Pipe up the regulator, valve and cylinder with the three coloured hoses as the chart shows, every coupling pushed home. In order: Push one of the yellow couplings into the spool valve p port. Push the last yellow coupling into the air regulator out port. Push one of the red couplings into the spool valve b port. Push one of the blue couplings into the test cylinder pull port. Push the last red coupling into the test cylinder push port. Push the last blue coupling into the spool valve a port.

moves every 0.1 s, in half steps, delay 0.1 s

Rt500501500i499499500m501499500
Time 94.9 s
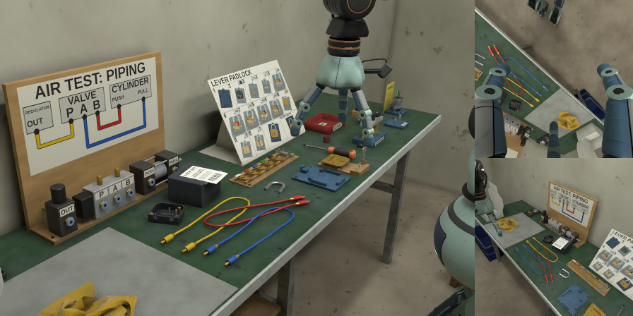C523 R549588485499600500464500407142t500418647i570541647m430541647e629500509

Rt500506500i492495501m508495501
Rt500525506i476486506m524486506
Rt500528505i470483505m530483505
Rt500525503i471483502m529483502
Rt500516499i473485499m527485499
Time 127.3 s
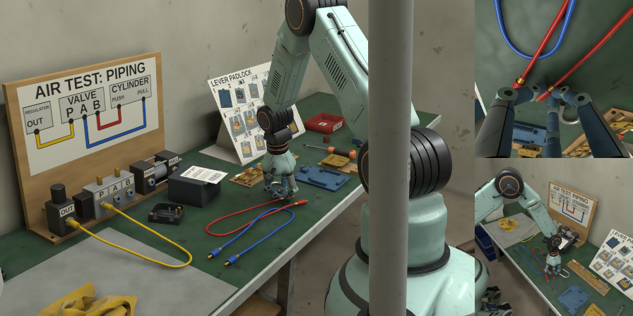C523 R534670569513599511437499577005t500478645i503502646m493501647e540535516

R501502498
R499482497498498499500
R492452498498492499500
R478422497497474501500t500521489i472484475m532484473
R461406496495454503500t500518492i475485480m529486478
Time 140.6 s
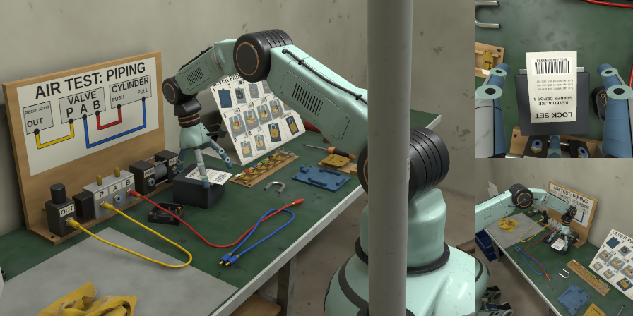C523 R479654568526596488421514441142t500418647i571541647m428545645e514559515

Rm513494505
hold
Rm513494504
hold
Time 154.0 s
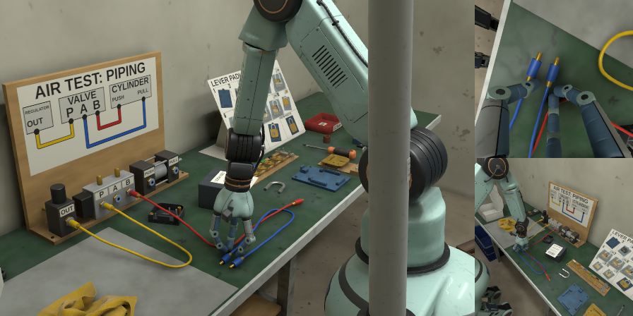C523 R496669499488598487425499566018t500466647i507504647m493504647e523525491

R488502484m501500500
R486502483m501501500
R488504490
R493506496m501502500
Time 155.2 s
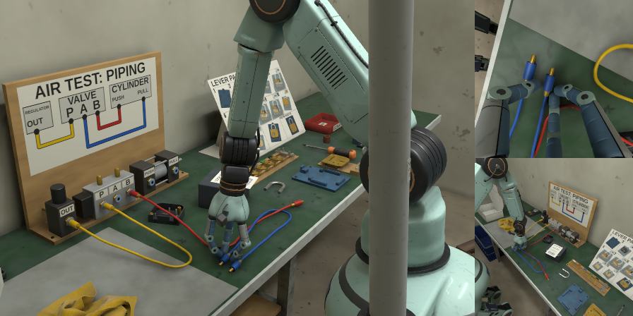C523 R494670496488599487424499565014t500469647i508504648m495503647e521525489

Rt500506500
Rt500505500i496499498
R498504499t500505500
R498506499t500507497i487494493m510496494
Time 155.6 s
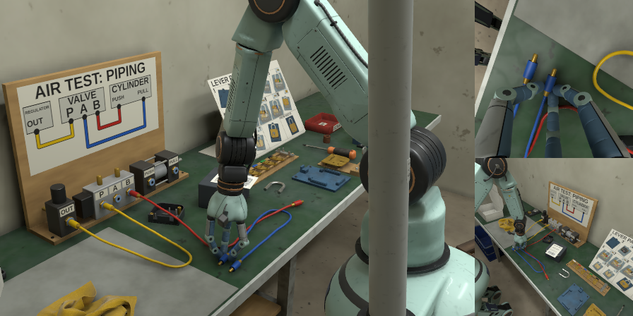C523 R493669496490599488420499560010t500475647i507503648m494502647e520525488

R498508499t500517492i474487481m523488483
Rt500526485i464481467m533483469
Rt500528484i463480463m535482466
Rt500527485i463480464m534482467
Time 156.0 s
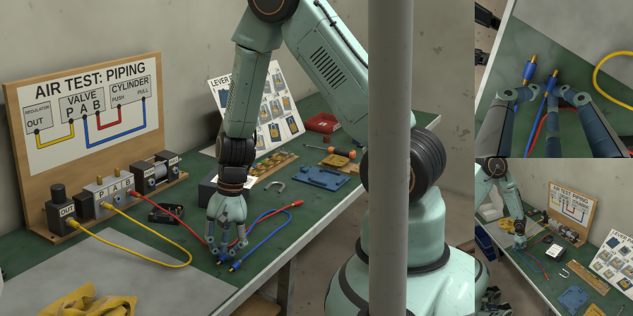C523 R493670496490599488420499560005t500478645i506502647m496500646e520525488

hold
hold
Rt500505497i480490486m516493489
Rt500485500i501503500m497504501
Rt500486498i501503499
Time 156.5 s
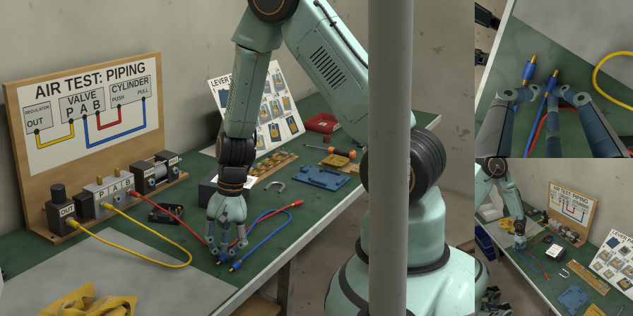C523 R493670496489599488420499560007t500476645i506501647m496500646e520525488

Rt500486498
Rt500496500m498504501
Rt500503502i499501500m496507503
Rt500506502m494509504
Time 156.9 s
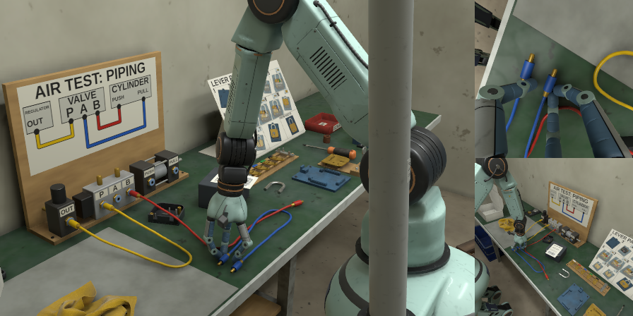C523 R493670496490599488420499560019t500462644i508503647m495501645e520525488

Ri498502500m493511505
Rt500504500i497502500m492513506
Rt500506500i498500500m491513506
Rt500503500i499500500m490513506
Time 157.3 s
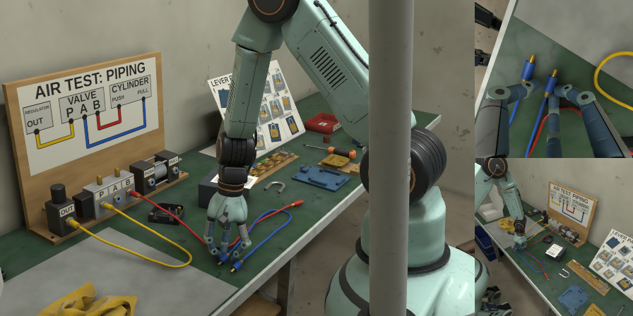C523 R493670496490599488420499560015t500469646i508505647m494504646e520525488

Rt500499500i499499499
Rt500503501i496497499m502498501
R494504500500498500500t500503501
R490504497
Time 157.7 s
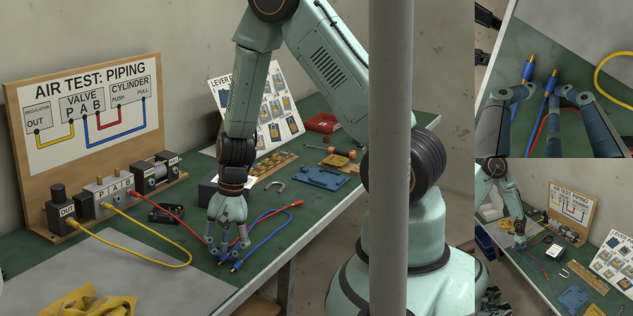C523 R493670496490599488420499560011t500473646i508503648m495502646e520525488

R491504495t500505500
R495506496t500505500
Rt500506498i489496494m508497496
Rt500516492i476488482m521489484
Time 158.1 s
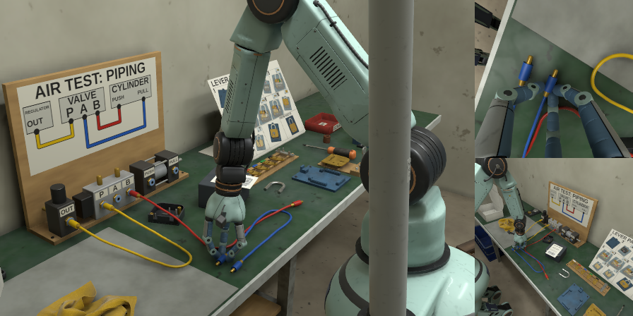C523 R492670495490599488419499559009t500476647i507503648m495501647e520525488

Rt500525486i466482469m531483471
Rt500527485i464481466m533483468
Rm533483468
hold
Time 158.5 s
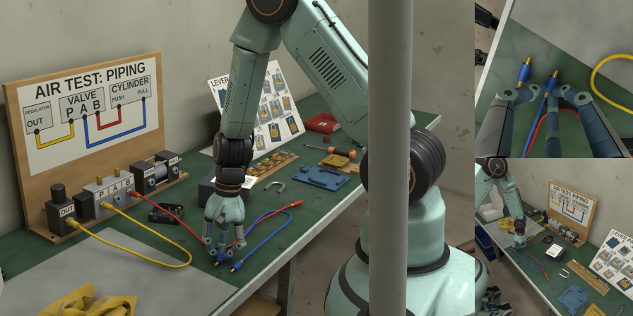C523 R492670495490599487419499559005t500478645i506501647m496500645e519525488

hold
Rt500490500i498501498m499502500
Rt500485499i501503500m497504501
Rt500486498
R500504500t500490500
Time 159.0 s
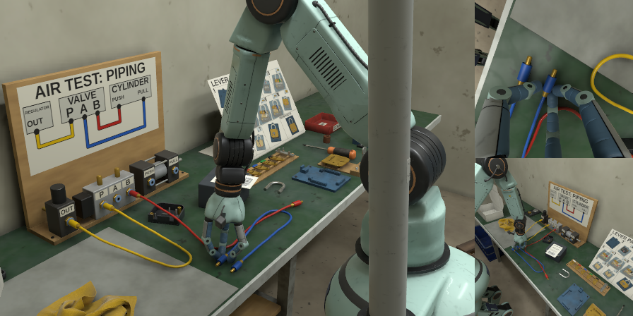C523 R492670495490599487420499559017t500464644i508503646m495501645e519525488

Rt500500501m497505502
Rt500504502i498503501m496508504
Rt500506501i498504501m494510505
Ri497505501m494512506
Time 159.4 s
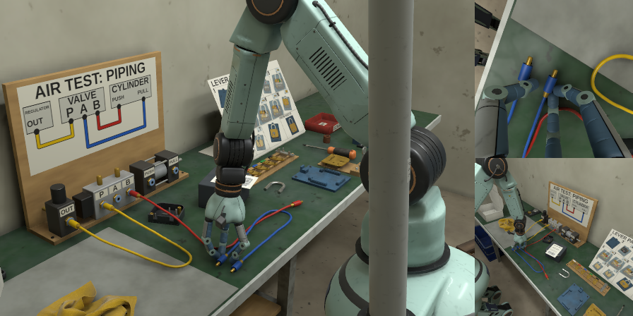C523 R492670495490599487420499559016t500466646i507504647m494503645e519525488

Rt500503500i497505500m493512505
Rt500501500i497503499m493513505
Ri498500498m491513505
Rt500499500i499498499m490512506
Rt500503501i496495499m502497501
R492504498t500503501
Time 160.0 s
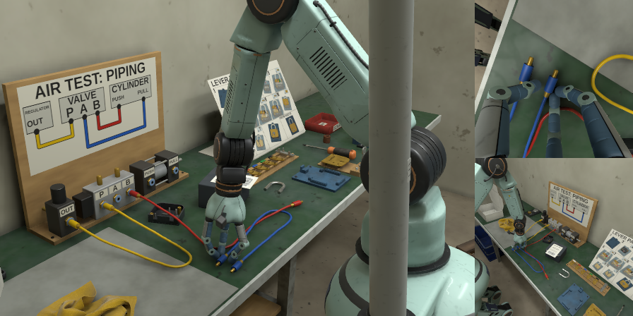C523 R492670495490599487420499559017t500468646i508506647m495504646e520525488

R489504494500502500500t500503501
R492506493t500505500
Rt500505500
Rt500510496i484492490m514495491
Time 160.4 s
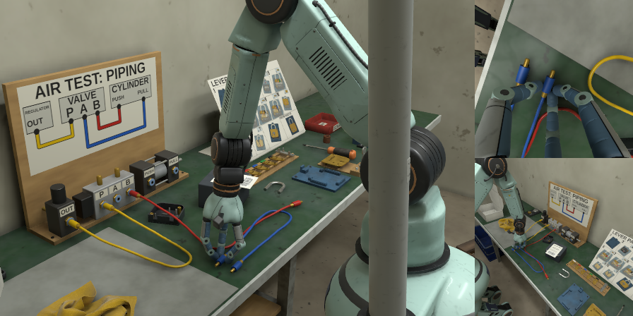C523 R491670494490599488420499560011t500473647i507503648m495500647e519525487

Rt500520491i472485478m526487479
Rt500527485i464481465m534483467
hold
Rt500526486m534483468
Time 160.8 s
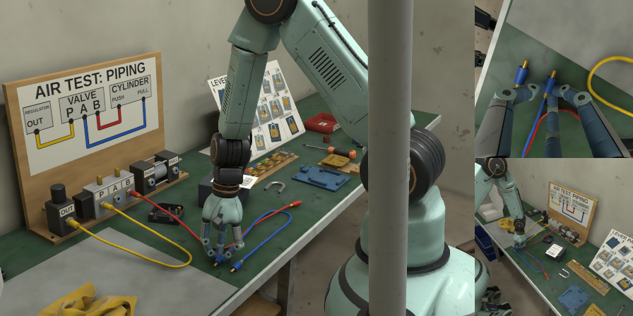C523 R490670494490599488420499560006t500477645i506501647m496500646e519525487

Rt500525487
hold
hold
R503480503
R508452509
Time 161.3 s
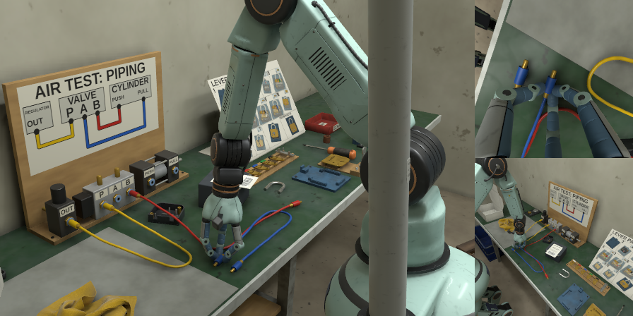C523 R491670494490599488420499560006t500477645i506501647m496500646e520524487

R519428525t500520491i469485474m529486476
R530416543500504500500t500517493i472487479m526487480
R536410560501520498500t500520491i469485475m529486476
R532410571500540494500t500523488i466483470m531484471
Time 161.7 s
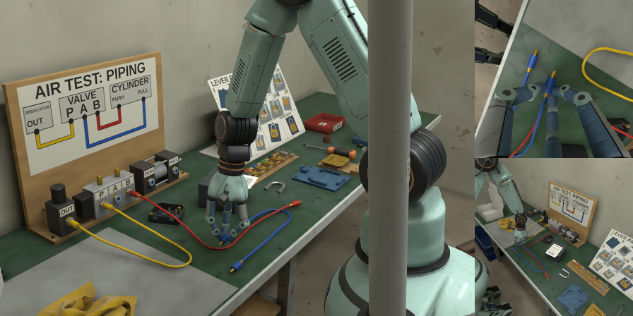C523 R495653501489599488422499563006t500476645i506501647m496500646e534513482

R524412583501554492500t500526486i464482465m534483467
R517420591502560494500
R511426598502562494500
R503430602502564494500
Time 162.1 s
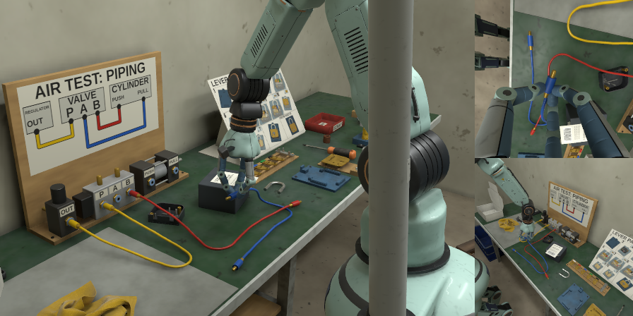C523 R500634520489599493454501589006t500477645i506501647m496500646e544508479

R493440607501564496500
R483456612501562498500
R469480612503562499500
R454500611502564501500
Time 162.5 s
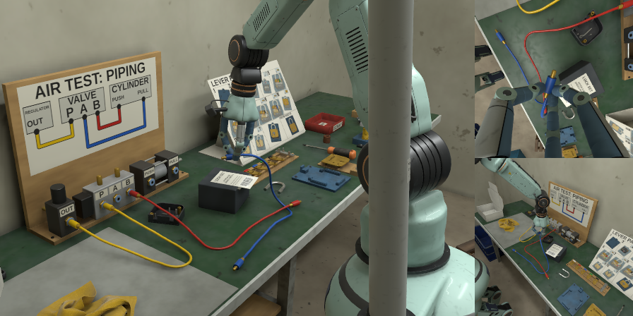C523 R498622544489599498500502600006t500477645i506501647m496500646e543512487

R442524605502564501500
R433542598501564503500
R431558585503562503500
R430572574503560505500
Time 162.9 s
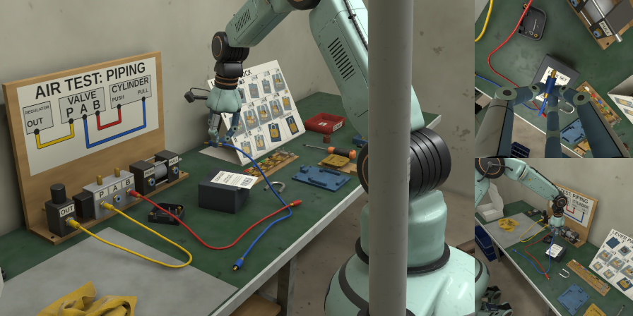C523 R486628567489599504546502589006t500477645i506501647m496500646e533526502

R431586564503550505500
R436592555503536503500
R450592539503520503500
R466588523
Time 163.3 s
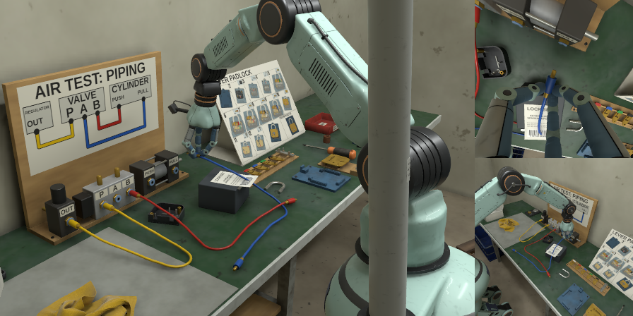C523 R472646580489599508573503568006t500477645i506501647m496500646e523545514

R482568511
R490546505t500523488i466483469m532484470
R495526503t500517492i472486477m526487479
R498512499
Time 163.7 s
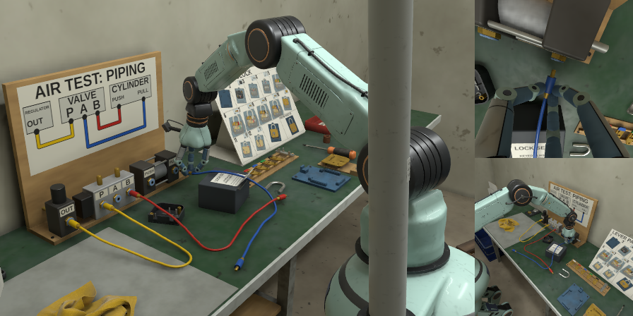C523 R468659583488599509574503568006t500477645i506501647m496500646e520554517

R498504499
Rt500520490i469485473m529485475
Rt500523488i466483469m532484471
Rt500526486i464482465m534482467
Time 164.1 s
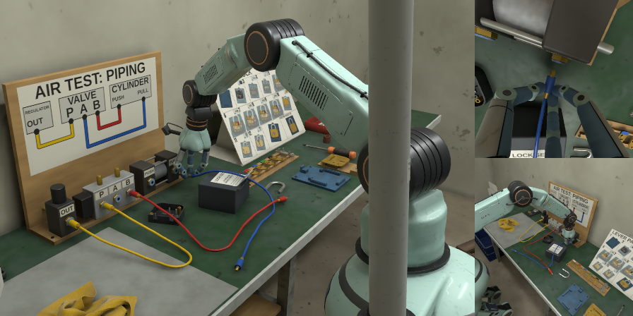C523 R468659583488599509574503568006t500477645i506501647m496500646e520554517

Rt500523489i466483470m531484472
Rt500517492i472487477m526487479
R500502500501500503500
R499500502506502508500
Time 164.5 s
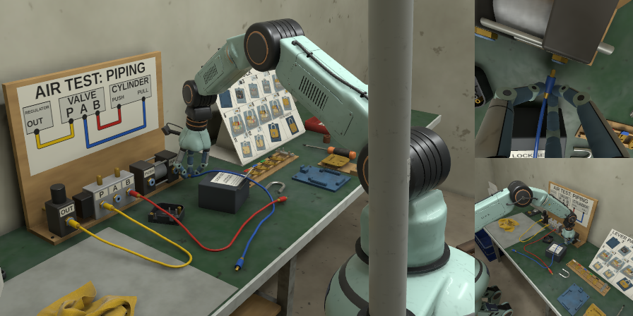C523 R468660583487599509573503568006t500477645i506501647m496500646e520553517

R497500503510504516500
R497500503510504516500
R499500504507504511500
R494500505504502508500
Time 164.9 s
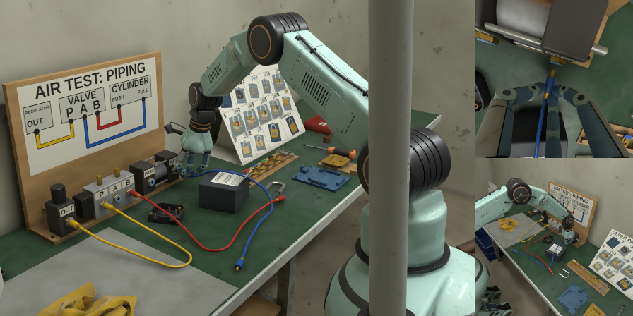C523 R468659584478596516575506566006t500477645i506501647m496500646e522549515

R492502506
R489502507
R489502507
R489502507
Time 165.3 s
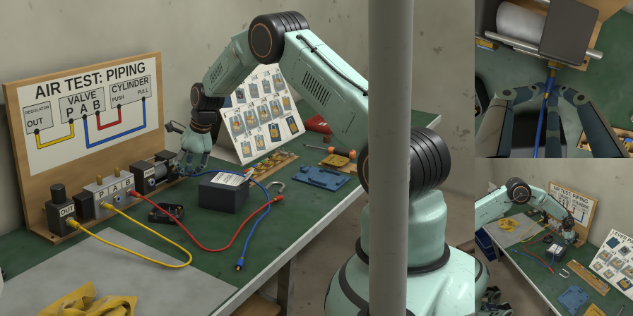C523 R466659585477596516575507566006t500477645i506501647m496500646e521551516

R489500507t500519491i470486475m528486477
R491500508t500522490i468484472m531484473
Rt500524487i465482467m533483468
Rt500525486i464482465m534482466
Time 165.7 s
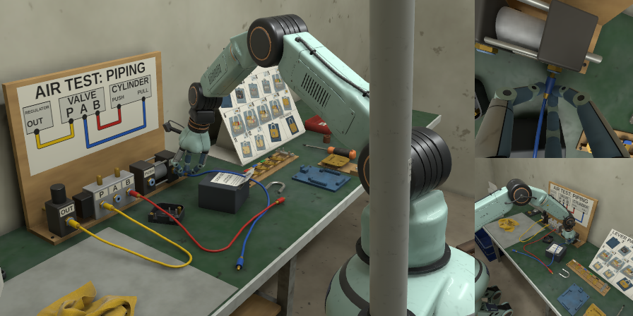C523 R465659586477596516575507566006t500477645i505501647m496500646e521552516

hold
R489500507t500531482i460479455m539480457
R478500516t500537475i456477441m543477443
R471502520t500538473i455476438m544477440
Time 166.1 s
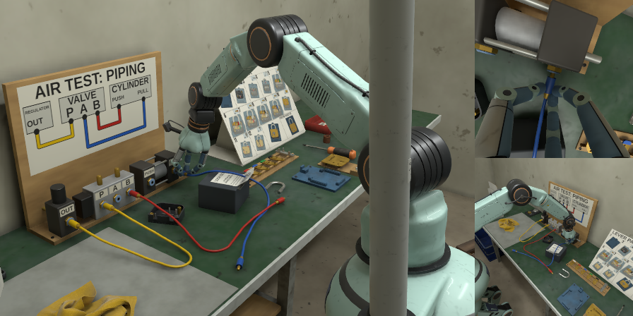C523 R464659586478596515575507566005t500478644i505501647m496500646e521553517

R472498521
Rm545476439
hold
hold
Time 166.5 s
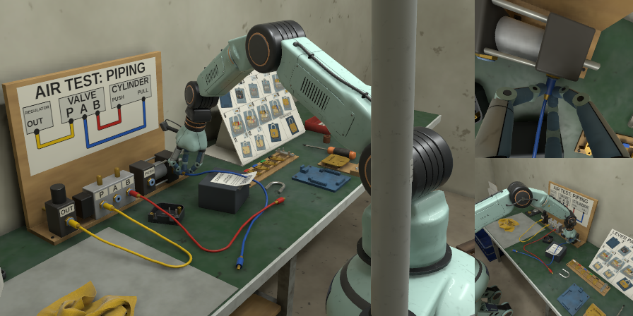C523 R463659587477596515574507566003t500481642i502501646m493502647e520554517

Rt500532478i459476441m548475437
R488506511
R491506508
R494504505
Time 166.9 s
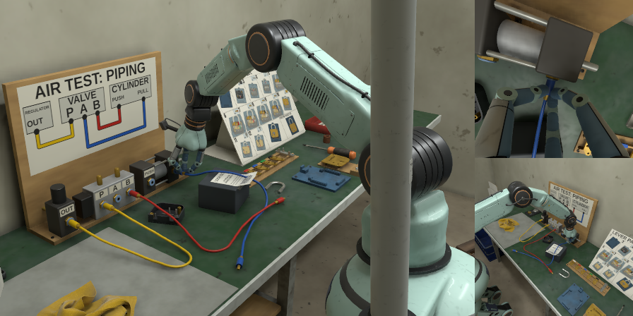C523 R463658587477596515574507567002t500482642i501501646m492502648e520554517

R500504500
R503504499502502501500
R503504499
R501504498
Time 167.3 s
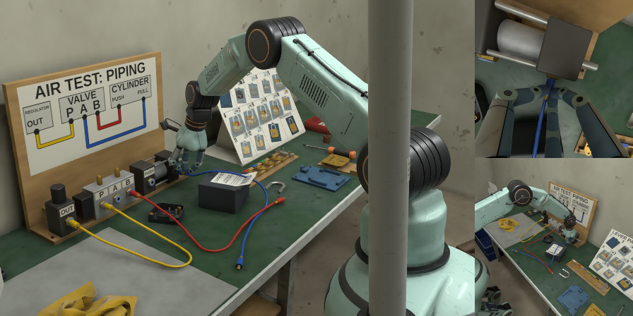C523 R463658587477596517574507567002t500482642i502501646m493501647e520552517

hold
hold
Rt500511493i472484471m535483468
Rt500481500i505503501m500503499
Rt500476499
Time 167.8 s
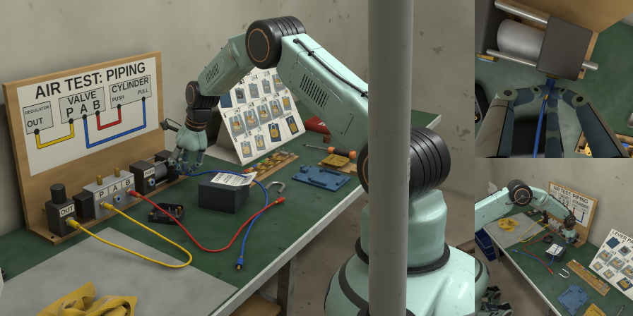C523 R463658587477596517575507566003t500481641i502500646m493501647e521552517

R499502497t500474499
Rt500492502
Rt500505505m501500500
Rt500510505
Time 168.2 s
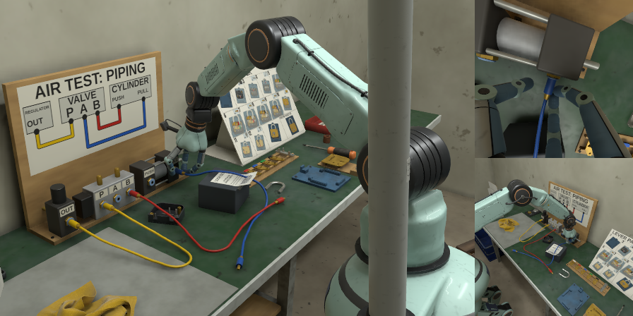C523 R463659587477596517575507566024t500457642i507504647m492504647e520552516

hold
hold
hold
hold
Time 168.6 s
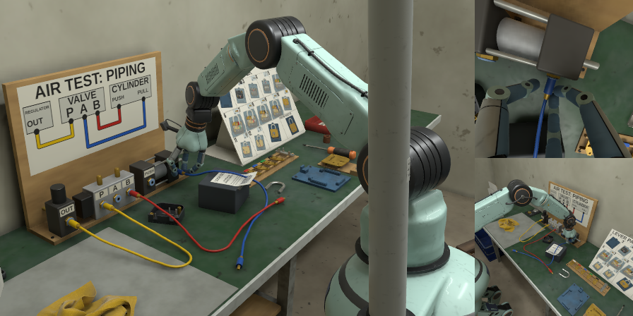C523 R463659587477596517575507566018t500466646i507504647m492504647e520552516

R503466499
R508432496501498498500
R531416487502482492500
R555420478506464487500
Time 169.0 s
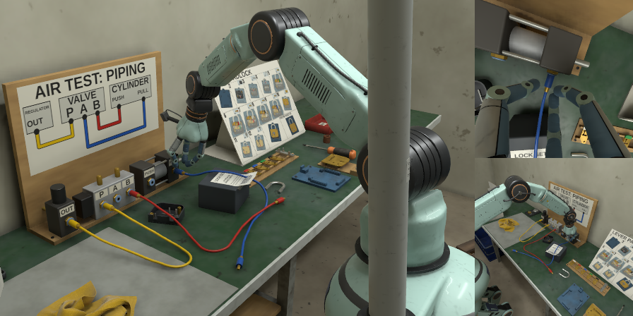C523 R466647585478596517571504570018t500466646i507504647m492504647e523544513

R575444469509442480500
R587472463508424473500
R596488463509416471500
R597494464507416471500
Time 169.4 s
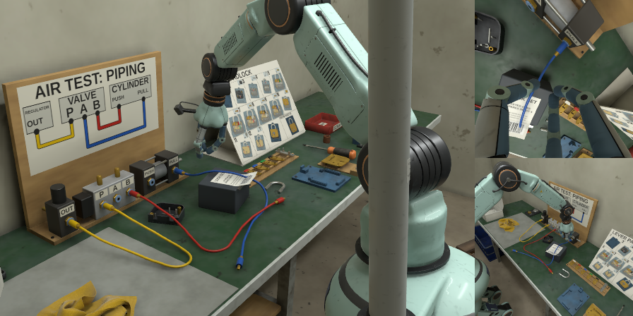C523 R485639578487598515526489596018t500466646i507504647m492504647e532530507

R596494463503416470500
R596494461501414471500
R596496461498414472500
R598496462496414472500
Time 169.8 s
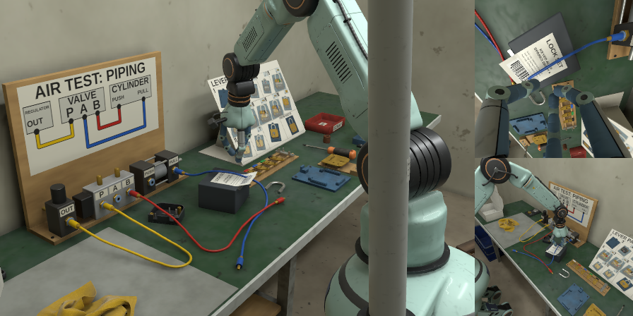C523 R509637569500599513454489588018t500466646i507504647m492504647e538522501

R598504462494412471500
R591518464491418474500
R567548473493442481500
R541572484495468488500
